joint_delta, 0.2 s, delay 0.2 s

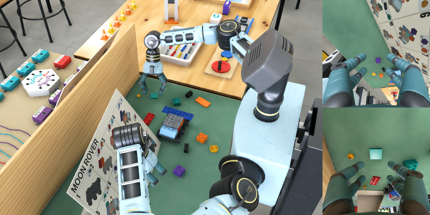R joints 95 51 -106 69 -63 80 -3, 538 -297 955, -10 33 -94, -96 -29 0, 50, tips 19 -33 131, 19 33 131, -19 33 131, -19 -33 131. L joints 123 71 -104 131 -59 86 41, 332 183 1095, -8 -25 -97, 95 -32 1, 43, tips 19 30 131, 19 -29 131, -19 -30 131, -19 30 131. Torso joints 718. Base. Camera 39 718 1973, 29 -64 -71, -92 -39 -3

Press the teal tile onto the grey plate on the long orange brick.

R475496498490496477481489t500505500i500495500m500495500r500505500 L500500500500500500500501t500500500i500500500m500501500r500500500 B500500500
